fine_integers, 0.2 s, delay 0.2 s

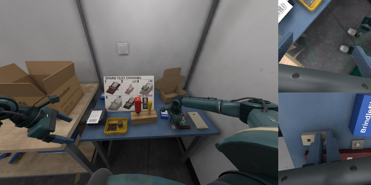R 433 -398 825, -2 0 -100, 99 -13 -2, 8. L 432 182 1042, 9 -44 -89, -98 -22 0, 110. Camera 112 -29 1412, 76 -27 -59, -33 -94 0
43251,-39805,82518,-23523,-20651,157,770,43191,18228,104224,21892,-17473,5158,11000

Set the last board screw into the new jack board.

43266,-39914,83567,-23525,-20654,147,32,43193,18232,104224,21892,-17473,5158,11000
